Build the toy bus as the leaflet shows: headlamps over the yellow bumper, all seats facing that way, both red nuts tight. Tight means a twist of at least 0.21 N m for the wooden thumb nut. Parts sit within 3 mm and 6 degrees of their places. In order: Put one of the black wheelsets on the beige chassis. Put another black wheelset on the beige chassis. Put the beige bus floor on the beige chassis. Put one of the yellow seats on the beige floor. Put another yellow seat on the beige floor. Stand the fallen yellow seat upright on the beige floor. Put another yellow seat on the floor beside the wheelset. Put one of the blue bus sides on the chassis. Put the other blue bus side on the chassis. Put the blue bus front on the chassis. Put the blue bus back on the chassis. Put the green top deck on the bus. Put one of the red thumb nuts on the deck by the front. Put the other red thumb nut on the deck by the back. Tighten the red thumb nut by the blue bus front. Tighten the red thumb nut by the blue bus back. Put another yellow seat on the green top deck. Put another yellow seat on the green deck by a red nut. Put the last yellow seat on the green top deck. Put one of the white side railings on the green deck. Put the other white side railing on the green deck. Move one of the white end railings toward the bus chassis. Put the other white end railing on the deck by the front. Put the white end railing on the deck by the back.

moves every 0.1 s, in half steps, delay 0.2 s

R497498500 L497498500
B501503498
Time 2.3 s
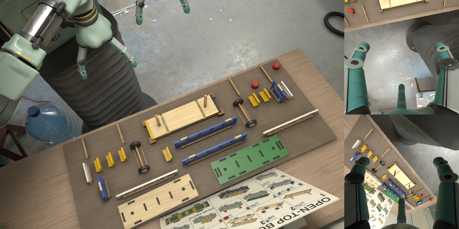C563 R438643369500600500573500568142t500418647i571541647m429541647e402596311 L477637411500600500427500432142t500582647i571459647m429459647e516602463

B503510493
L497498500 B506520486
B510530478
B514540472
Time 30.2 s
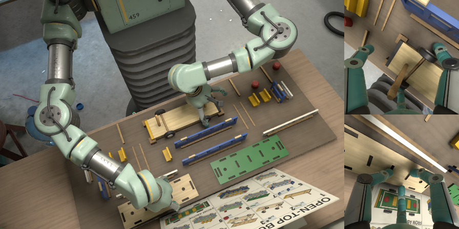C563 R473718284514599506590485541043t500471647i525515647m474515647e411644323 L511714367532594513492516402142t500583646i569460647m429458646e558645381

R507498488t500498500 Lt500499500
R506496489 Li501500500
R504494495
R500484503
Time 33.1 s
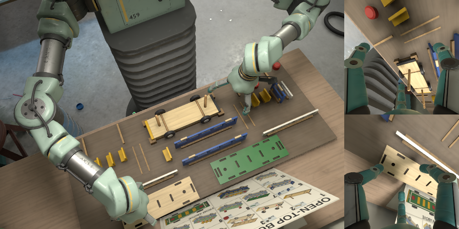C563 R453708274496600498591504541088t500448646i545526647m455526647e405634322 L535699369483598514543520412142t500581646i570459646m430459647e588648416

L560516510485458524500
L559516512483458522500
L554514511484460521500
L550512510485464516500
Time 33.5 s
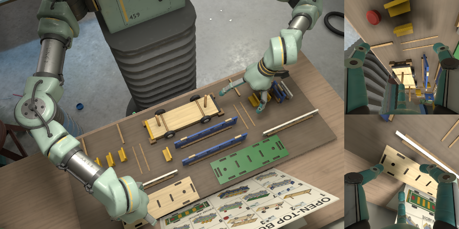C563 R453708274496600498591504541088t500448646i545526647m455526647e405634322 L544701370469595502560521423142t500581646i570459646m430459647e592653432

L537508508489472512500
L526504505491482508500
L512502504495490504500
hold
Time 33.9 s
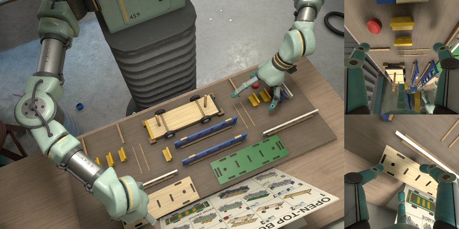C563 R454707274496600498591504541088t500448646i545526647m455526647e405634322 L552704371461591487572522434142t500581646i570459646m430459647e594655446

hold
hold
hold
hold
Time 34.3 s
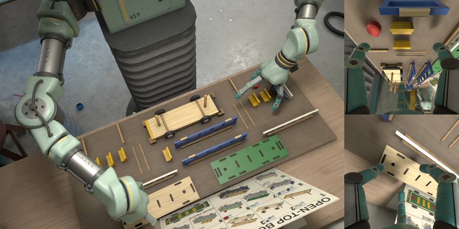C563 R454708274496600498591504541088t500448646i545526647m455526647e405634322 L554704371460590483575522437142t500581646i570459646m430459647e595655449

R496498502
R494498501
hold
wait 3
R496514502 Lt500491500i492505500m507504500
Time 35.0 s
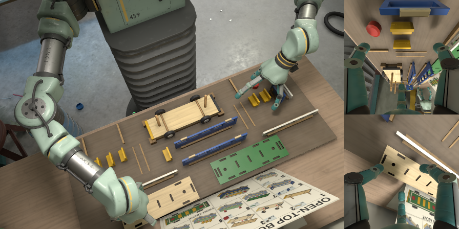C563 R453708273496600498591504541088t500448646i545526647m455526647e405634322 L554704371460590483575522437142t500581646i570459646m430459647e595655449

R496530499 Lt500487500i489507500m510506500
R496548499 Li490506500m510506500
R497554500 Lt500492500i490506500m509505499
R496550502 Lt500495500i490506500m509505499
R498536503497500500500 Lt500495500i490506500m510506500
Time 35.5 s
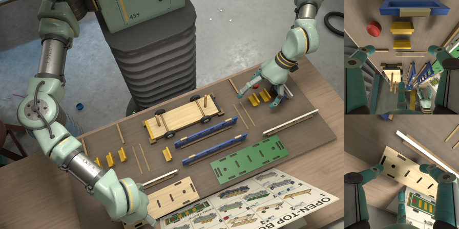C563 R453711273496600499591504541088t500448646i545526647m455526647e405636322 L554704371460590483575522437123t500569646i560465647m439465647e595655449

R496520502 Lt500495500i490506500m511506500
R498508503 Lt500493500i490506500m511506500
Lt500492500i490506500m510506500
Lt500491500i490506500m510506500
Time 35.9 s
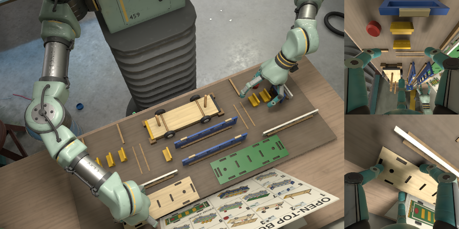C563 R453718273496600498591505541088t500448646i545526647m455526647e406641323 L554704371460590483575522437101t500562646i549472647m451472647e595655449

Lt500491500i496502500m504503500
Lt500491500i496502500m504503500
Lt500490500i497502500m504502500
Ri500500499 Lt500499500i496502500
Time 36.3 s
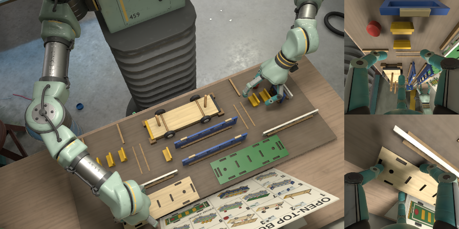C563 R453719273496600498591505541088t500448646i545526647m455526647e406641323 L554704371460590483575522437077t500552647i538478647m462478647e595655449

L497496500t500496499i491505498m509505498
Lt500499500i499500500m501500500
Lt500494499i496503499m504503499
Lt500498501i503498501m497498501
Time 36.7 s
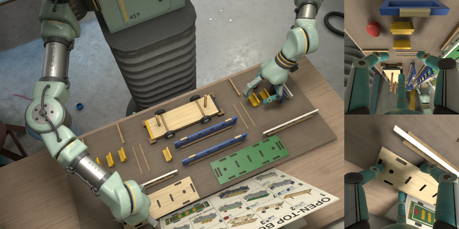C563 R453719273496600498591505541089t500448646i546526646m455526647e406641323 L554704371460590483575522437063t500545646i532482646m468482646e595655449

Ri500500501m500501500 Lt500498500i499501500m501501500
Lt500499501i503498501m497498501
hold
Ri499500500 Lt500499500
Ri493496500m507496500
hold
Ri493496500m507495500
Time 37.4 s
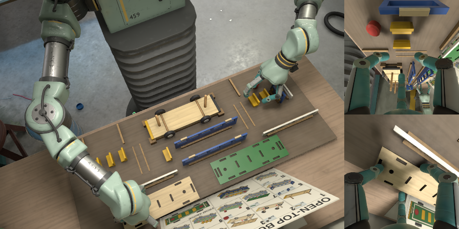C563 R453719273496600498591505541089t500448646i546526647m455526647e406641323 L554704371460590483575522437063t500540647i534480647m466480647e595655449

Ri492497499m507496499
Rm508496499 L497498500
Rm506498500
Ri495499500
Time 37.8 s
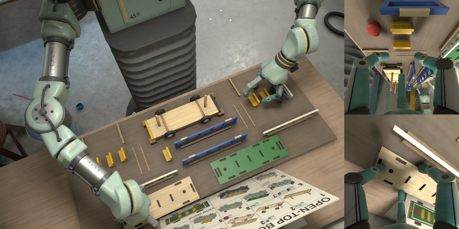C563 R453718273496600498591505541082t500448647i542523646m459523647e406641323 L554704371460590483575522437063t500540647i534480647m466480647e595655449

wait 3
R496494502
R496484502
R496466502
R498444503
R502420514
R507404530
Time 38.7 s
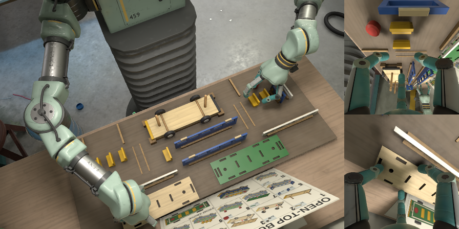C563 R453717273496600498591505541082t500448647i542523647m459522647e406640323 L554704370460590483575522437063t500540647i534480647m466480647e595655449

R514400558
R520408586501502498500
R527424611
R530438623
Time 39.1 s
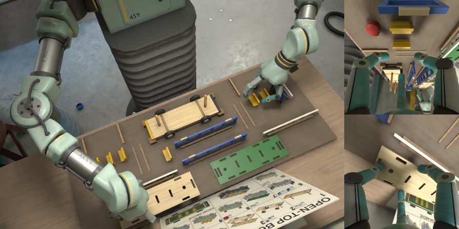C563 R454704276496600497591505541082t500448647i542523647m459522647e402632322 L554704371460590483575522437063t500540647i534480647m466480647e595655449

R532450630
R534456634
R535460637502502501500
R535462637
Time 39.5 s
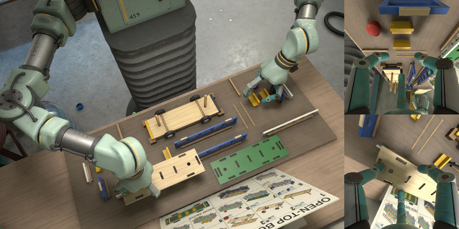C563 R459694294496600497592505540082t500448647i542523647m459522647e396625323 L554704371460590483575522437063t500540647i534480647m466480647e595655449

R535462637
R535464637
R536464635
R536466635
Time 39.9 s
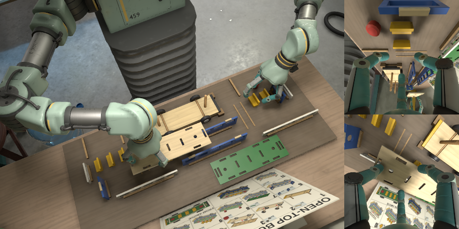C563 R464688315496600497592505539082t500448647i542523647m459522647e397622323 L554704371460590483575522437063t500540647i534480647m466480647e595655449

R534474631
R531484624500502500500
R524504604
R517522580
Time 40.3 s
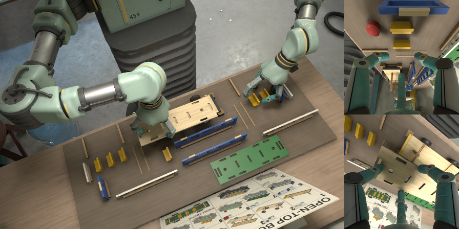C563 R470683335495600497592505539082t500448647i542523647m459522647e404621322 L554704371460590483575522437063t500540647i534480647m466480647e595655449

R508530549
R503528525
R500518510501500498500
hold
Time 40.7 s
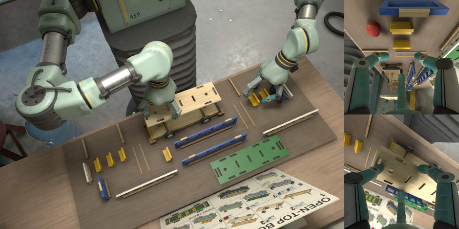C563 R474685350495600497592506538082t500448647i542523647m459522647e413624322 L554704371460590483575522437063t500540647i534480647m466480647e594655449

hold
hold
hold
R494504501502498497500
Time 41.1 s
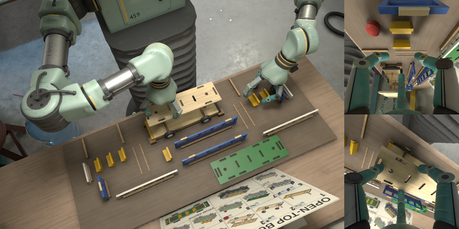C563 R475688351495600497592505538082t500448647i542523647m459522647e414626322 L554704371460590483575522437063t500540647i534480647m466480647e595655449

R491512498502498494500
R491516498
R494516498
R496514499
R497512500500498500500
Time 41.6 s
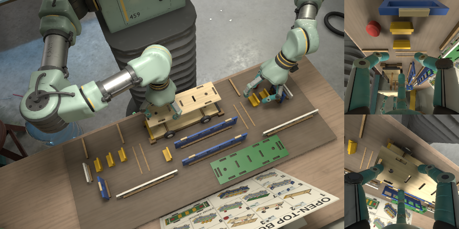C563 R474689350497600498592503539082t500448647i542523647m459522647e412628322 L554704371460590483575522437063t500540647i534480647m466480647e595655449

R499510502500500500500
R499510502e504502501
R498508503
R496506502
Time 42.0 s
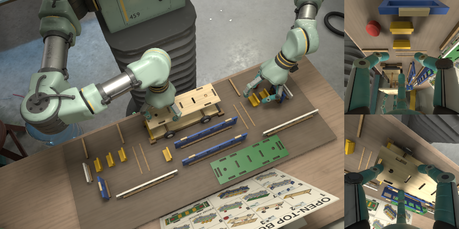C563 R474692350498600498592503540082t500448647i542523647m459522647e412630322 L554704371460590483575522437063t500540647i534480647m466480647e595655449

R496502502
hold
hold
R499498502
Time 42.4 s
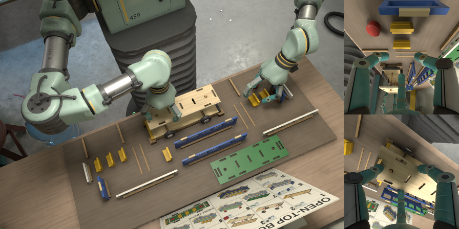C563 R474693350498600498592503539082t500448647i542523647m459522647e412630322 L554704371460590483575522437063t500540647i534480647m466480647e595656449

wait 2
R499502502
R500506503
R500516503
R500524503
R499534502
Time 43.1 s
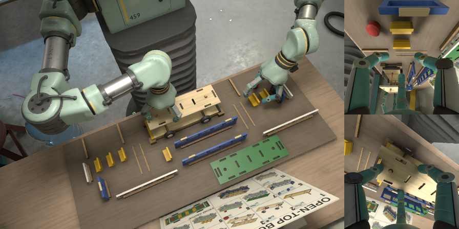C563 R474694350498600498592503539082t500448646i542523647m459521647e412630322 L554704371460590483575522437063t500540647i534480647m466480647e595656449

R499542502
R497546500
R496550502
R496550502
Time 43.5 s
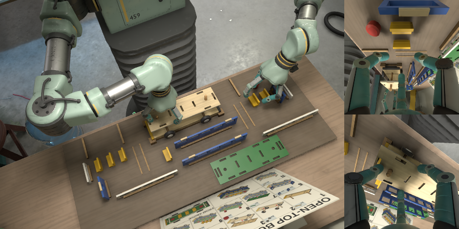C563 R474699350497600498592503539082t500448646i542523647m459521647e412634322 L554704371460590483575522437063t500540647i534480647m466480647e595656449

R496546502
R497540500
R496532502500500497500
R494524501501500496500
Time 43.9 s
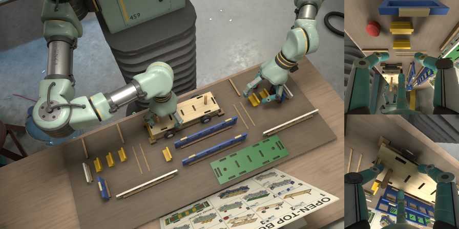C563 R474708350498600498592503539082t500448646i542523647m459521647e412640323 L554704371460590483575522437063t500540647i534480647m466480647e595656449

R494514501
hold
R497502500501500498500
R497502500
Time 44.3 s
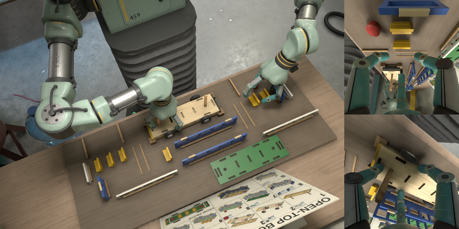C563 R474711350499600499592501539082t500448646i542523647m459521647e411643323 L554704371460590483575522437063t500540647i534480647m466480647e595656449

hold
hold
R497488500
R497472500
R497450500
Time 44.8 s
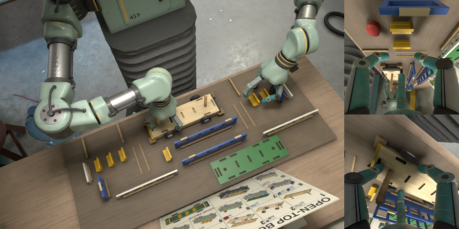C563 R474712350500600499592500539082t500448646i542523647m459522647e410643323 L554704371460590483575522437063t500540647i534480647m466480647e595656449

R498432503 L496496502
R498434503
R498446503
R496468502
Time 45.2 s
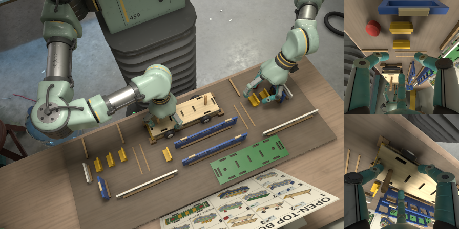C563 R474706350500600499592501539082t500448646i542523647m459522647e410640323 L554704371460590483575522437063t500540647i534480647m466480647e595656449

hold
hold
hold
hold
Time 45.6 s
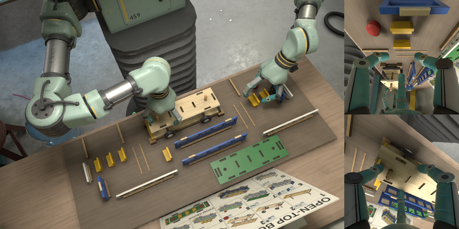C563 R474700350500600499592501539082t500448646i542523647m459522647e410635322 L554704371460590483575522437063t500540647i534480647m466480647e595656449

Ri497500500m503500500
Ri501500500m501500500
Rt500498500i501501500m499501500
Rt500497500i503502500m497502500
Rt500491500i509505500m489507500
Rt500483500i515509500m483511499
